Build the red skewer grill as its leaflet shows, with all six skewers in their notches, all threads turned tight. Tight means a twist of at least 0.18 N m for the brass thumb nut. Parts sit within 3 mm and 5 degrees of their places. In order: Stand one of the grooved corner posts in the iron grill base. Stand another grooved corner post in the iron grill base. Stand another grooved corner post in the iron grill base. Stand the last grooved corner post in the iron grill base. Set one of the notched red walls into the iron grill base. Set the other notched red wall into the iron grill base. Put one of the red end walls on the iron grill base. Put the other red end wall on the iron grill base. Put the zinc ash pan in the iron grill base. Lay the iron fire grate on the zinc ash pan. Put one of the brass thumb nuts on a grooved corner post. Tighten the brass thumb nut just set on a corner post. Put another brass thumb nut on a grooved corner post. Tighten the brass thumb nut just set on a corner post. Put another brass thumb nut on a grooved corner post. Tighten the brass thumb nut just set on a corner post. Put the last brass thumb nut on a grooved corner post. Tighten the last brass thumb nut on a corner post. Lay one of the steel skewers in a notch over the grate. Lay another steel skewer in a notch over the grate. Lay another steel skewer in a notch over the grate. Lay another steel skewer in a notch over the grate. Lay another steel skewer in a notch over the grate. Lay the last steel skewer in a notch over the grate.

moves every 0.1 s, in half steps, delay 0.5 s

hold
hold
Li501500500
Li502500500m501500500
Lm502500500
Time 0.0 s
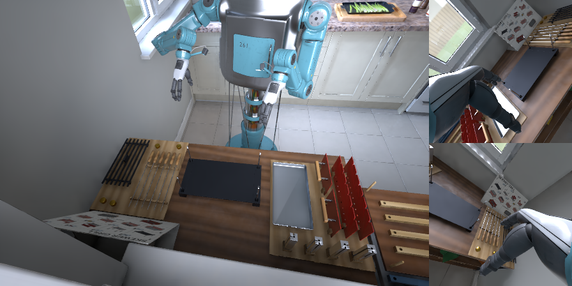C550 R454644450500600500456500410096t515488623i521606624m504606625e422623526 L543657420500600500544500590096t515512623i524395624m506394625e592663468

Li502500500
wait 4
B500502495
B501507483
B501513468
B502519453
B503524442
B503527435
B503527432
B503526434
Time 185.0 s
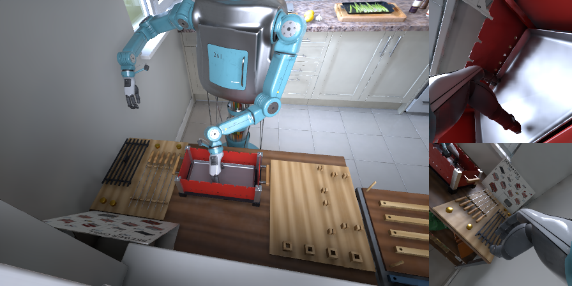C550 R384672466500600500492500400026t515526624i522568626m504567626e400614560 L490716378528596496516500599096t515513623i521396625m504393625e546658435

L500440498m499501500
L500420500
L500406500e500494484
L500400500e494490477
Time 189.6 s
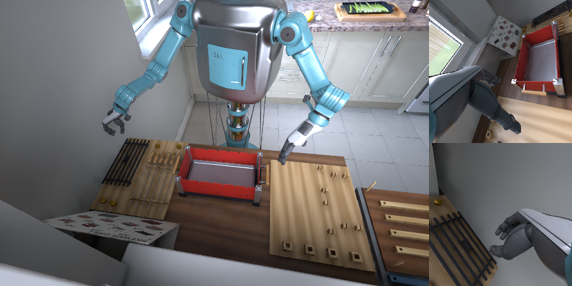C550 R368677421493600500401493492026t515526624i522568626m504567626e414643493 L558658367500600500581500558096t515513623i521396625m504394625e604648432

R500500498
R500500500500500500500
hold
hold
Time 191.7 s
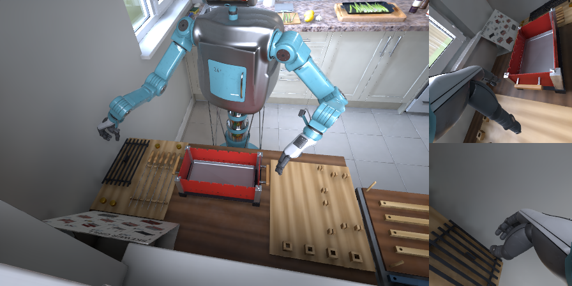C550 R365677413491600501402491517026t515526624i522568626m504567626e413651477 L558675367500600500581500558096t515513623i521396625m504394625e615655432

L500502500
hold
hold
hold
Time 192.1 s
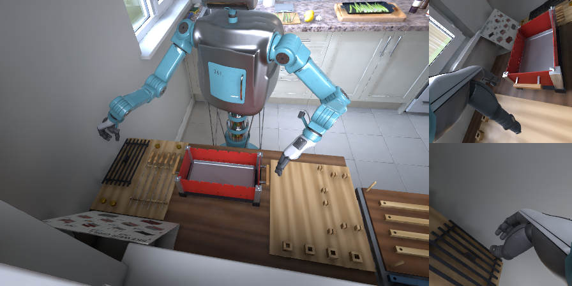C550 R365677413491600501402491517026t515526624i522568626m504567626e413653476 L558676367500600500581500558096t515513623i521396625m504394625e617655432

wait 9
R500502500
R500512500
R500524500
R500544500
R500560500
R500576498
R500586498
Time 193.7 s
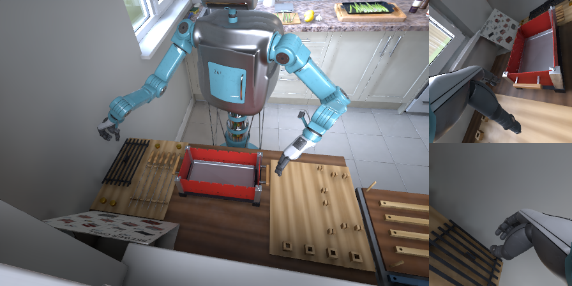C550 R365678413491600501402491517026t515526624i522568626m504567626e413653476 L558676367500600500581500558096t515513623i521396625m504394625e617655432

R500582498
R500568500
R500550500
R500534500
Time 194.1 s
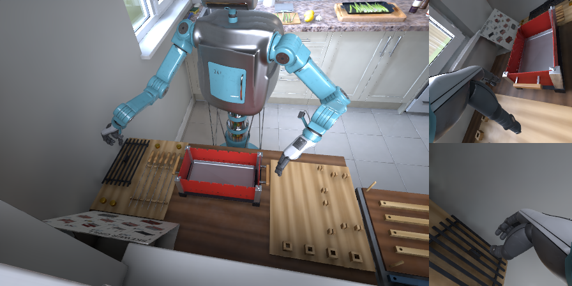C550 R365688413491600501402491517026t515526624i522568626m504567626e415656477 L558676367500600500581500558096t515513623i521396625m504394625e617655432

R500516500
hold
R500500500
hold
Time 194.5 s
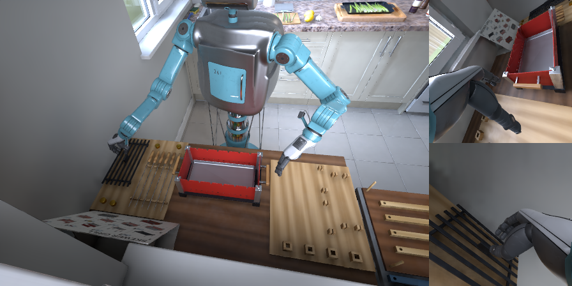C550 R365704413491600502402491517026t515526624i522568626m504567626e418659478 L558676367500600500581500558096t515513623i521396625m504394625e617655432

hold
hold
hold
hold
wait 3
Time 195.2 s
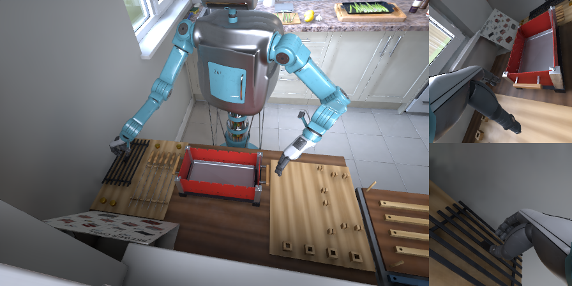C550 R365707413491600501402491517026t515526624i522568626m504567626e419659477 L558676367500600500581500558096t515513623i521396625m504394625e617655432

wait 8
R502510500500498498500
R502522500
R502536500
R500540500t500502501i500496500m500497500
R500536500t500504501i500494500m500494500
R502528500t500505500i500494500
R502516500t500506500i500493500m500494500
Rt500506500i500494500m500494500
R498504502502500500500i500493500m500494500
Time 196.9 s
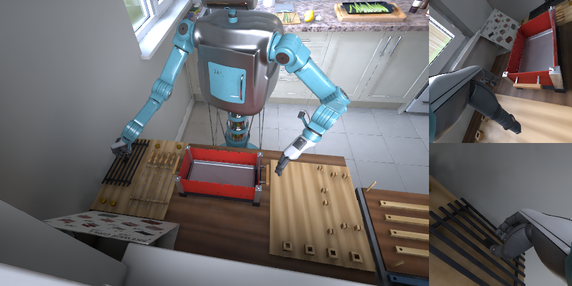C550 R366710413492600501402492516026t515526624i522568626m504567626e420660477 L558676367500600500581500558096t515513623i521396625m504394625e617655432

R498504502t500506499i500498499m500499499
Rt500506499
Rt500506499
Rt501506498i499493498m500496499
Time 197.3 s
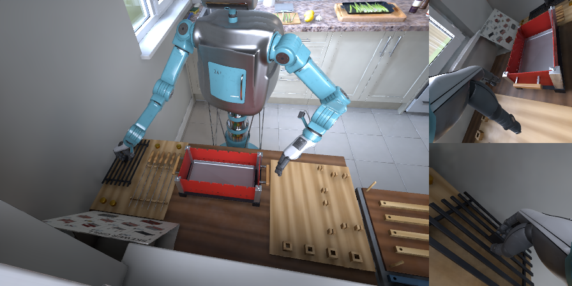C550 R366717412492600501402492516015t515531625i522561626m504561626e421660476 L558676367500600500581500558096t515513623i521396625m504394625e617655432

Rt502517493i498484494m501491497
Rt504527487i498477490m501488495
Rt504530485i498477489m501488494
hold
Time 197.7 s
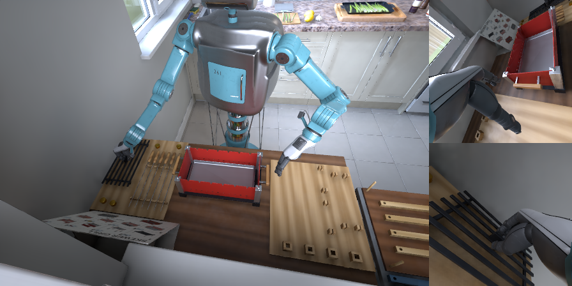C550 R366718413492600502402492516006t515536624i522557626m504558625e421660476 L558676367500600500581500558096t515513623i521396625m504394625e617655432

hold
hold
hold
hold
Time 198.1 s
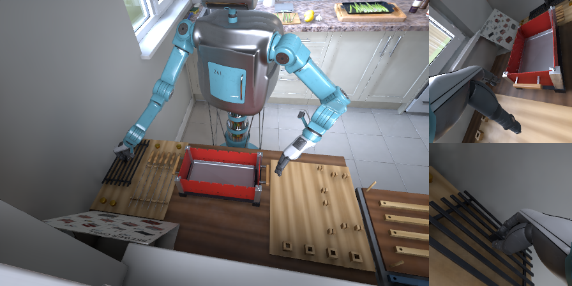C550 R365718413492600502402492516001t515539624i522555625m504555625e421660476 L558676367500600500581500558096t515513623i521396625m504394625e617655432

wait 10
Re486494503
Re475488505
R500498498e471484505
Re474482503
Re476480503
Re476478501
Re476476499
Re480476500
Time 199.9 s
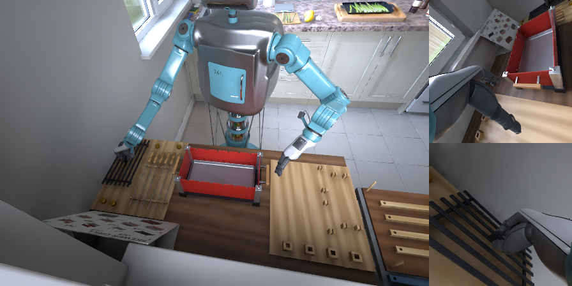C550 R366718413492600502402492516001t516539624i523555625m504555625e419659476 L558676367500600500581500558096t515513623i521396625m504394625e617655432

hold
hold
hold
R500484500
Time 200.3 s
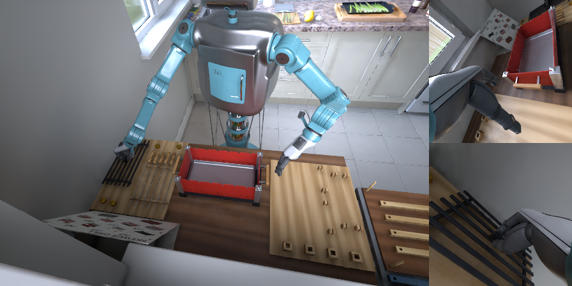C550 R366718413492600502402491516001t516539624i522555625m504555625e413655477 L558676367500600500581500558096t515513623i521396625m504394625e617656432

R500466500
R498438500
R500410500e468474517
R500398500e466468515
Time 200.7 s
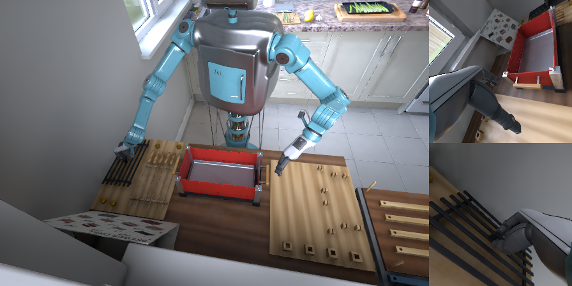C550 R366718413492600502402492516001t516539624i522555625m504555625e411652477 L558676367500600500581500558096t515513623i521396625m504394625e617655432

R500398500e471468509
R500402500e473470505
R502400498500498500500e476466503
R512404497500488500500e477468508
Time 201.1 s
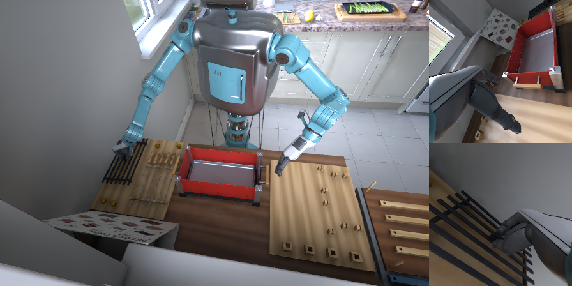C550 R366714413492600502402492515001t516538624i523554625m504556625e409651479 L558676367500600500581500558096t515513623i521396625m504394625e617656432

R527412493500478500500e479474512
R560444484500472500500e489490507
R591474477500466500500e502506500
R607490473500464500500e513512493
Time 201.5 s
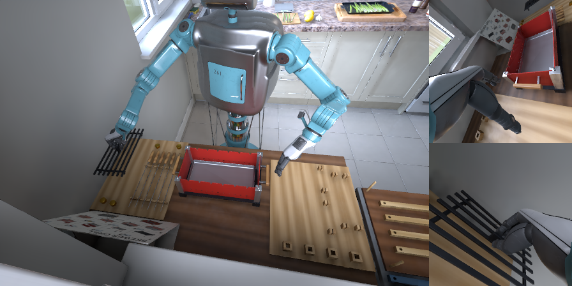C550 R366692413492600502402492515002t515538624i523554625m504556625e402645481 L558677367500600500581500558096t515513623i521396625m504394625e617656432

R609492473500464500500e515512488
R609496473500464500500t504530485i497480490m500488494e518512482
R610496471500466498500e520512478
R610494471500466498500e525508472
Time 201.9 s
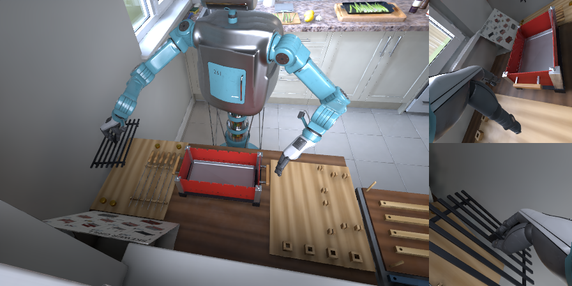C550 R372677411491600500400491502002t515538624i523554625m504556625e398640483 L558676367500600500581500558096t515513623i521396625m504394625e617656432

R609494473500464500500e527506471
R609494473500464500500e529506469
R609494473500464498500e532506467
R610494471500464498500e534504465
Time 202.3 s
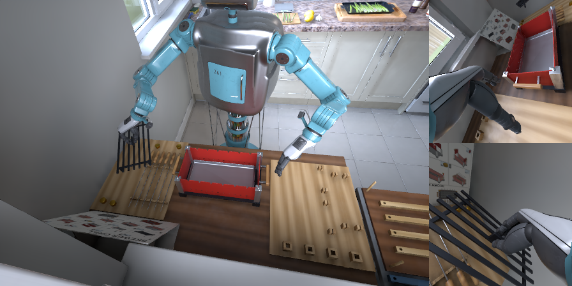C550 R394676405491600498403491476002t515538624i522554625m504556625e401643481 L558676367500600500581500558096t515513623i521396625m504394625e617656432

R609494473500464500500e536502464
R609494473500466500500e540500464
R609494473500466500500e542498464
R609494473498464500500e544496464
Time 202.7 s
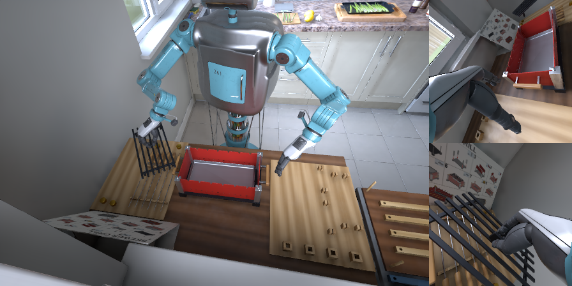C550 R418676399492600496413491452001t516538624i520555625m503554624e407645475 L558676367500600500581500558096t515513623i521396625m504394625e617655432

R609494473500464498500e546496465
R607492473500464498500e548494465
R607492473498464500500e552492467
R609494473498464500500t503530485i499479490m502490494e554490467
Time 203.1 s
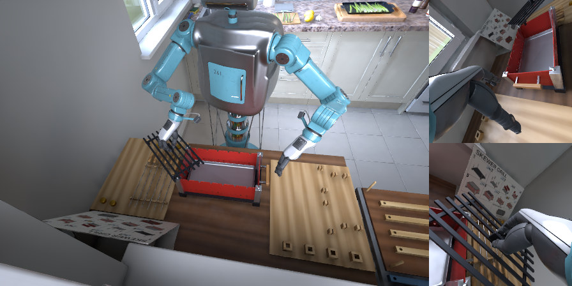C550 R441676393493600495428492431001t516538624i520555625m503554625e415646467 L558676367500600500581500558096t515513623i521396625m504394625e617655432

R607496475500466500500e550478465
R593504480500468498500e534466467
R570510483498470498500e519460474
R537520492498478498500e501470486
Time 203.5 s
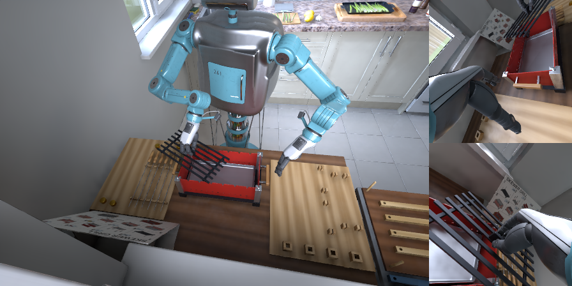C550 R464676386495600493449492415001t516538624i520555625m503554625e425645460 L558677367500600500581500558096t515513623i521396625m504394625e617656432

R510524497500486500500e490480495
R496516500500494500500e488490499
Re492494501
R500494502
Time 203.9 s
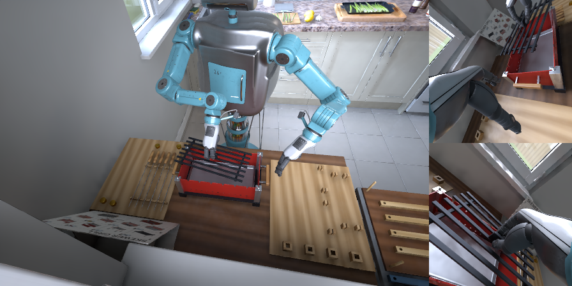C550 R486677381497600492472492404001t516538624i521555625m504554625e436641452 L558677367500600500581500558096t515513623i521396625m504394625e617656432

hold
hold
hold
R500494500t502530485
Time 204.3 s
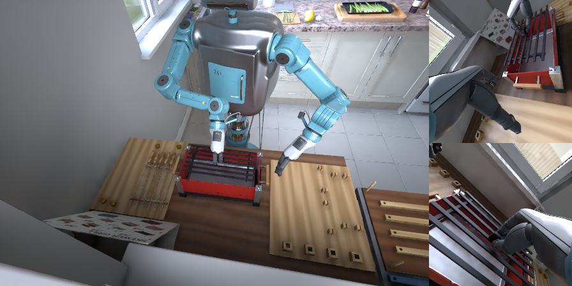C550 R490682379498600492483492402001t515538624i521555625m504555625e435637451 L558677367500600500581500558096t515513623i521396625m504394625e617656432

hold
hold
hold
hold
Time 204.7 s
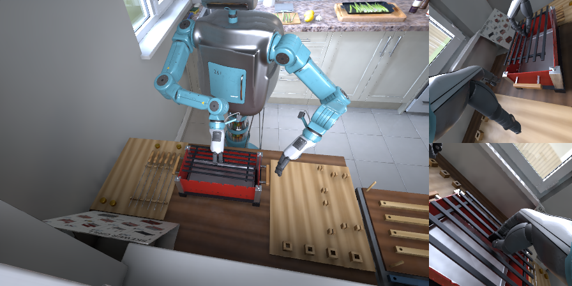C550 R490682379498600492483491402001t515538624i521555625m504555625e435637451 L558676367500600500581500558096t515513623i521396625m504394625e617655432

hold
hold
hold
hold
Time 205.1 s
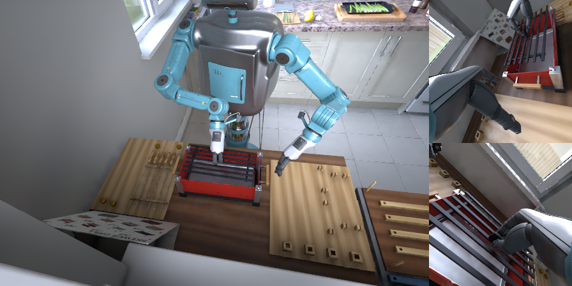C550 R490682379498600492483491402001t515538624i521555625m504555625e435637451 L558676367500600500581500558096t515513623i521396625m504394625e617655432

hold
hold
hold
hold
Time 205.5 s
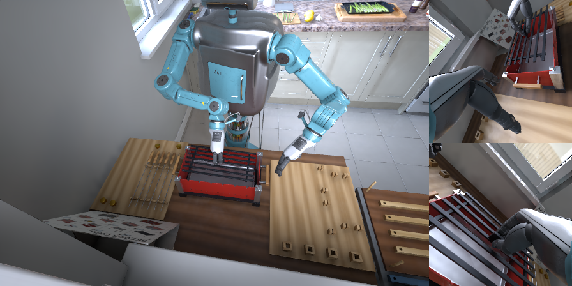C550 R490682379498600492483491402001t515538624i521555625m504555625e435637451 L558676367500600500581500558096t515513623i521396625m504394625e617655432

hold
hold
hold
hold
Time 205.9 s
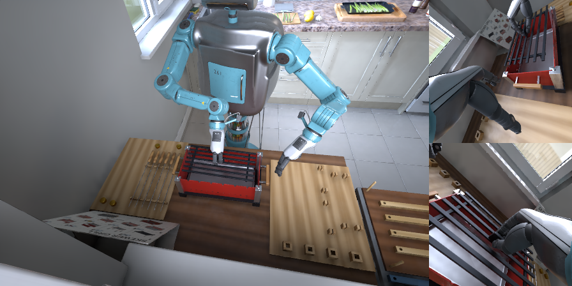C550 R490682379498600492483491402001t515538624i521555625m504555625e435637451 L558676367500600500581500558096t515513623i521396625m504394625e617655432

hold
hold
hold
hold
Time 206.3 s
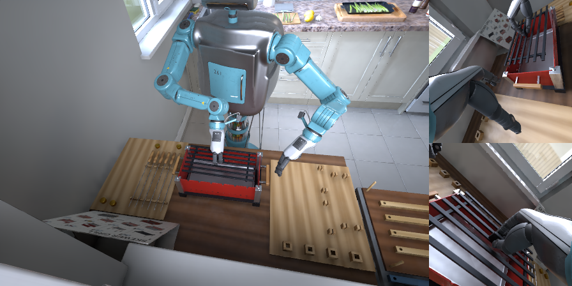C550 R490682379498600492483491402001t515538624i521555625m504555625e435637451 L558676367500600500581500558096t515513623i521396625m504394625e617655432

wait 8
R500496502
R500500500500498498500
R498502500
R498504500502496498500
R498504502
R498504502500498498500
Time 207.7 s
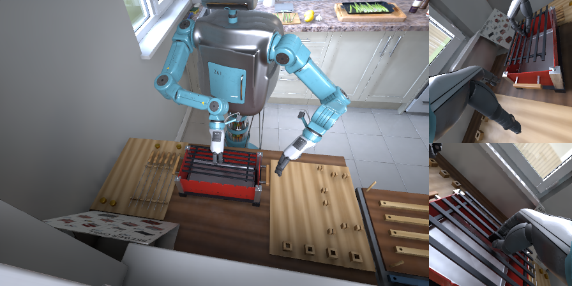C550 R490682379498600492483491402001t515538624i521555625m504555625e435637451 L558676367500600500581500558096t515513623i521396625m504394625e617655432

R500504502
R500504500
R500504500
R500504500
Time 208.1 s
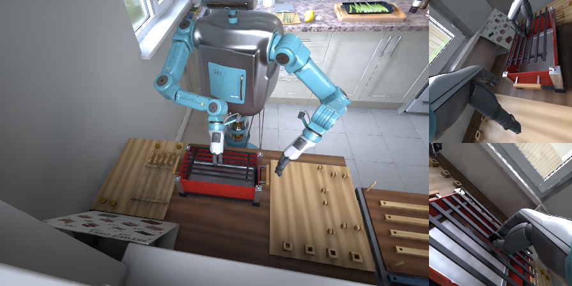C550 R490684379499600492485492401001t515538624i521555625m504555625e435638451 L558676367500600500581500558096t515513623i521396625m504394625e617655432

R500504500t501529485m501488493
R500504500
R502504502
R502504502
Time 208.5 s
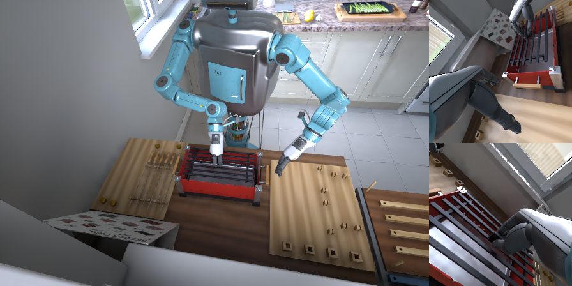C550 R490686379500600493486493401001t515538624i521555625m504555625e434639452 L558676367500600500581500558096t515513623i521396625m504394625e617655432

R500504502
R500506500
R500504500
hold
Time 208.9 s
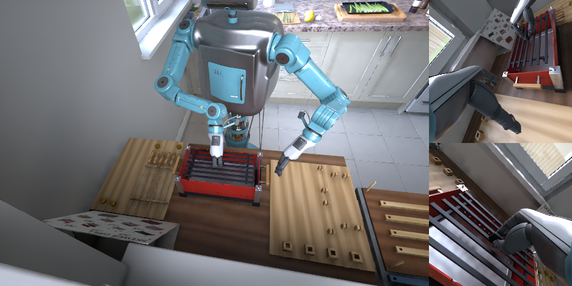C550 R490688379500600492486493401001t515538624i521554625m504555624e435640452 L558676367500600500581500558096t515513623i521396625m504394625e617655432

hold
hold
hold
hold
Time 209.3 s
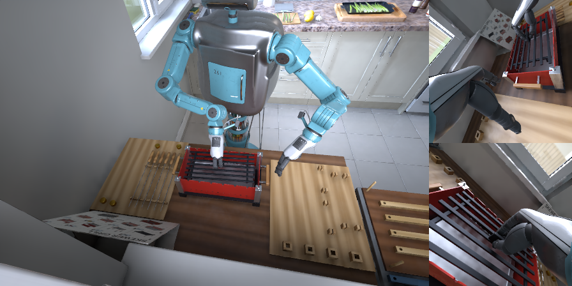C550 R490691379500600492486493401001t514538624i521554625m504555624e435641453 L558676367500600500581500558096t515513623i521396625m504394625e617655432

hold
hold
hold
hold
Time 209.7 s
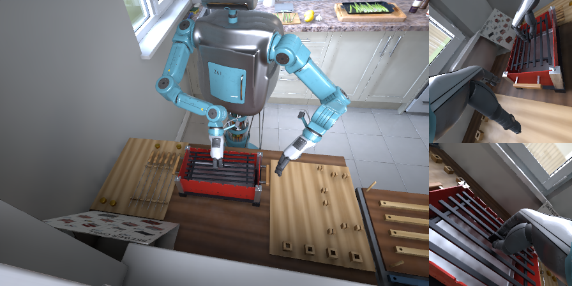C550 R490691379500600492486493401001t514538624i521554625m504555624e435641453 L558676367500600500581500558096t515513623i521396625m504394625e617655432

hold
Rt503530486i498481491m501489494
hold
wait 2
Rt503531485i496483492
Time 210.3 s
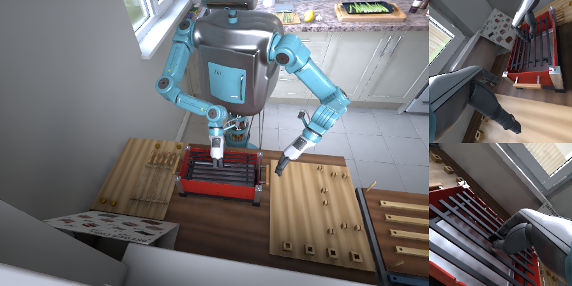C550 R490691379500600492486492401001t514538624i521554625m504555624e435641453 L558676367500600500581500558096t515513623i521396625m504394625e617655432

hold
hold
Ri503479490
hold
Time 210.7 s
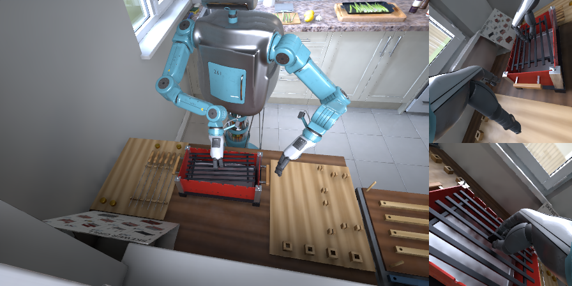C550 R490691379500600492486492401002t515537624i524553625m505555625e435641453 L558676367500600500581500558096t515513623i521396625m504394625e617655432

hold
Ri500480490
hold
hold
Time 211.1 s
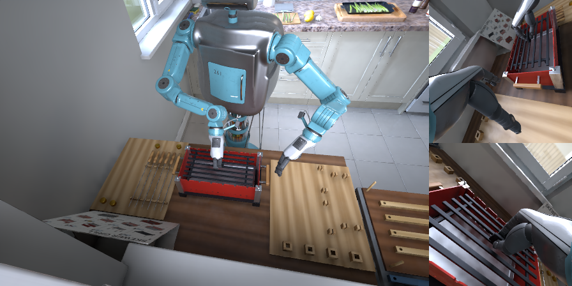C550 R490691379500600492486492401002t513538624i516554625m504554624e435641453 L558676367500600500581500558096t515513623i521396625m504394625e617655432

hold
hold
hold
hold
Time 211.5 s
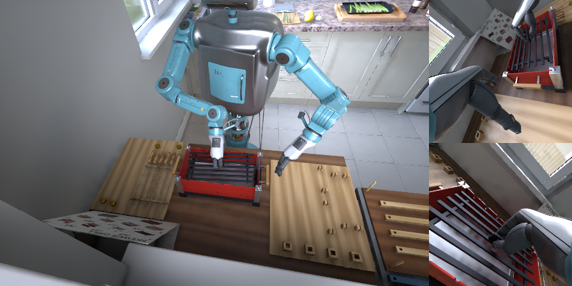C550 R490691379500600492486492401002t514537624i520553625m505555624e435641453 L558676367500600500581500558096t515513623i521396625m504394625e617655432

hold
hold
hold
R500506500
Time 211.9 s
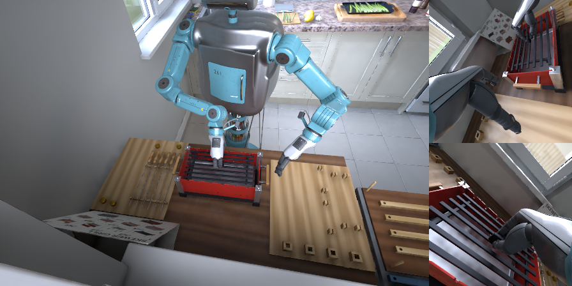C550 R490691379500600492486492401002t514537624i519554625m505554624e435641453 L558676367500600500581500558096t515513623i521396625m504394625e617655432

R500518500500502500500e504504500
R500530502502504500500e508510503
R502536500500504498500e512516505
R502540500500504498500e513520507
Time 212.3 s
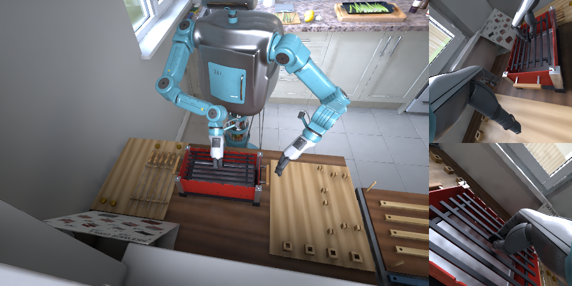C550 R490691379500600492486492401002t514537624i519554625m505554624e435641453 L558676367500600500581500558096t515513623i521396625m504394625e617655432

R500538500500504500500e513518505
R500530502500504500500e510514503
R500522502e506510503
R502518502e506508503
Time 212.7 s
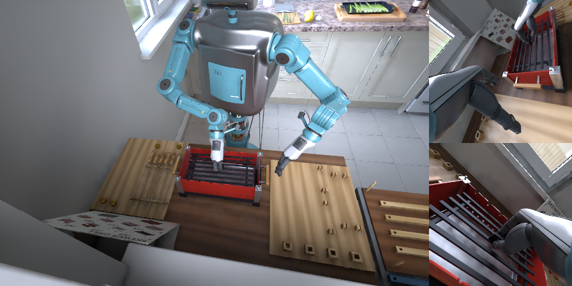C550 R490697379500600493484493402002t514537624i519553625m505554624e436643453 L558676367500600500581500558096t515513623i521396625m504394625e617655432

R502514500e506506503
R500504500e502502500
Re500498500
hold
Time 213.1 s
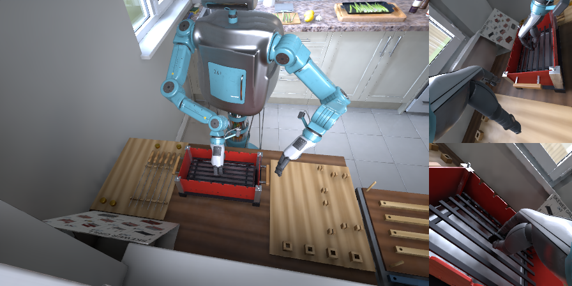C550 R490705379500600493481493402002t514537624i519553625m505554624e439647455 L558677367500600500581500558096t515513623i521396625m504394625e617656432

hold
hold
hold
Rt506531485
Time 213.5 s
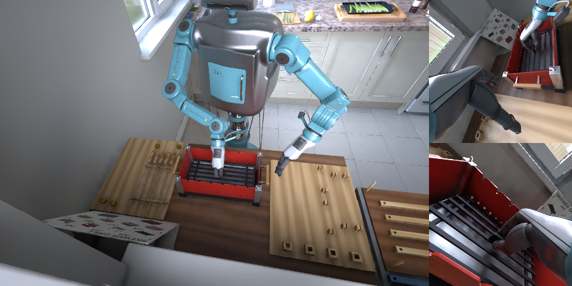C550 R490709379501600493481493402002t514537624i519553625m505554624e440648455 L558676367500600500581500558096t515513623i521396625m504394625e617656432

hold
hold
hold
hold
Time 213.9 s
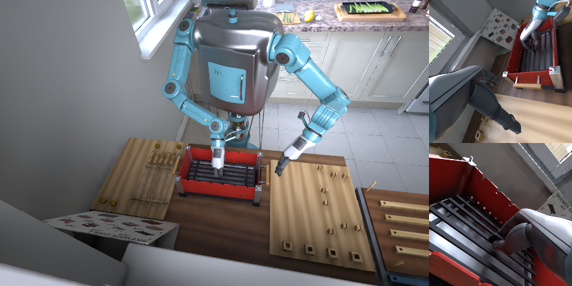C550 R490709379501600493481493402002t514537624i519553625m505554624e440648455 L558677367500600500581500558096t515513623i521396625m504394625e617655432

hold
hold
hold
hold
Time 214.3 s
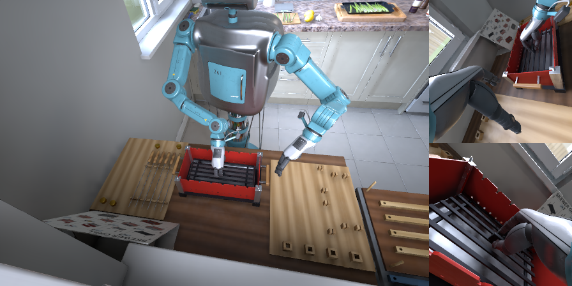C550 R490708379501600493481493402002t514537624i519554625m505554624e440648455 L558676367500600500581500558096t515513623i521396625m504394625e617655432

hold
hold
hold
hold
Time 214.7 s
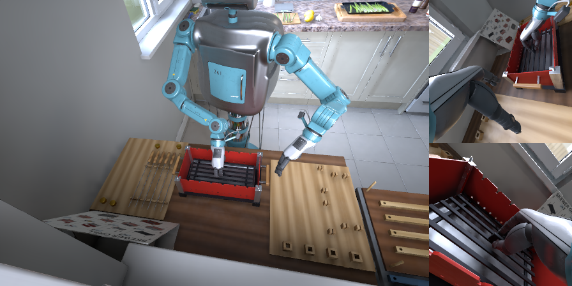C550 R490708379501600493481493402002t514537624i519554625m505554624e440648455 L558676367500600500581500558096t515513623i521396625m504394625e617655432

hold
hold
hold
hold
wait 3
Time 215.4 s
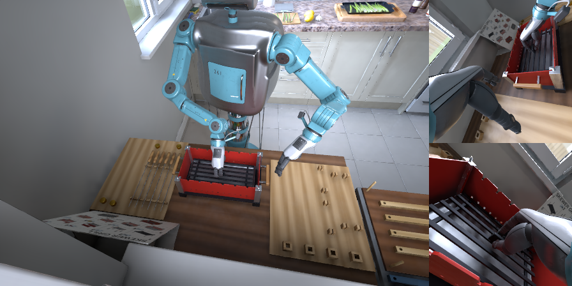C550 R490708379501600493481493402002t514537624i519554625m505554624e440648455 L558676367500600500581500558096t515513623i521396625m504394625e617655432

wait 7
R502496500498500500500
hold
R502496500496498500500
R500496500
R500498500496498500500
R502500500
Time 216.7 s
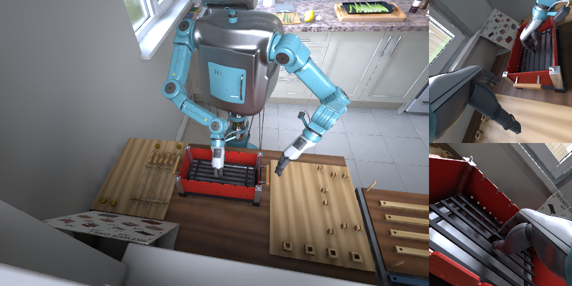C550 R490708379501600493481493402002t514537624i519554625m505554624e440648455 L558676367500600500581500558096t515513623i521396625m504394625e617655432

R502504500
R500506500
R500502502
hold
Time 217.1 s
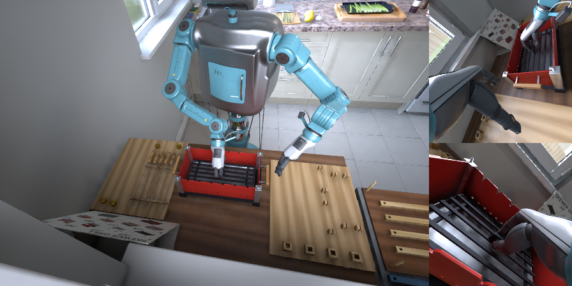C550 R490709379501600491482491402002t514537624i519554625m505554624e440649456 L558676367500600500581500558096t515513623i521396625m504394625e617655432

hold
hold
hold
hold
